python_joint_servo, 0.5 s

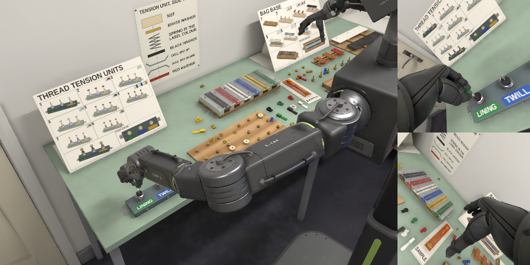R joints 34 91 -20 126 -103 71 -142, 442 -358 291, 0 0 -100, 100 0 0, 81, tips 13 -10 103, 18 89 104, 3 90 105, -11 90 102, -24 88 86. L joints 91 81 -115 85 91 -30 2, 515 503 100, 0 0 -100, -100 5 0, 5, tips 13 -30 105, 20 -48 106, 5 -48 105, -9 -35 50, -18 -34 45. Torso joints 779. Base. Camera -157 873 933, 54 -53 -65, -72 -69 -4
right.servo_j([0.599, 1.583, -0.357, 2.198, -1.805, 1.238, -2.476])
right.gripper.move(0.081)
right.move_thumb(0.013, -0.010, 0.103)
right.move_index(0.018, 0.089, 0.104)
right.move_middle(0.003, 0.090, 0.105)
right.move_ring(-0.011, 0.090, 0.102)
right.move_little(-0.024, 0.088, 0.086)
left.servo_j([1.597, 1.409, -1.999, 1.483, 1.594, -0.519, 0.033])
left.gripper.move(0.005)
left.move_thumb(0.013, -0.030, 0.105)
left.move_index(0.020, -0.048, 0.106)
left.move_middle(0.005, -0.048, 0.105)
left.move_ring(-0.009, -0.035, 0.050)
left.move_little(-0.018, -0.034, 0.045)
torso.move(0.779)
base.move(0.000, 0.000, 0.000)

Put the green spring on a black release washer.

left.servo_j([1.586, 1.407, -2.004, 1.483, 1.584, -0.497, 0.040])
left.gripper.move(0.000)
left.move_thumb(0.014, -0.038, 0.103)
left.move_index(0.019, -0.044, 0.104)
left.move_middle(0.005, -0.045, 0.104)
left.move_ring(-0.009, -0.035, 0.049)
